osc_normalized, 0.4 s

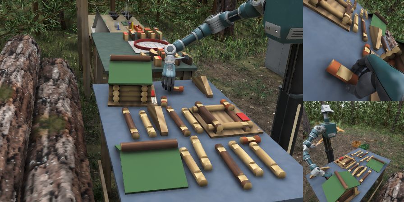R 492 -330 31, 0 1 -100, 28 96 1, 28, tips 15 25 124, 22 67 126, 3 68 126, -13 61 122, -28 62 110. Base. Camera 1070 1497 789, -22 -89 -41, -97 23 4

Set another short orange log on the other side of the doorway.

[-0.164, 0.379, 0.287, -0.015, -0.004, 0.340, 0.72, 0.000, 0.000, 0.000, 0.000, 0.000, 0.000, 0.000, 0.000, 0.000, 0.000, 0.000, 0.000, 0.000, 0.000, 0.000, 0.000, 0.000, 0.000]
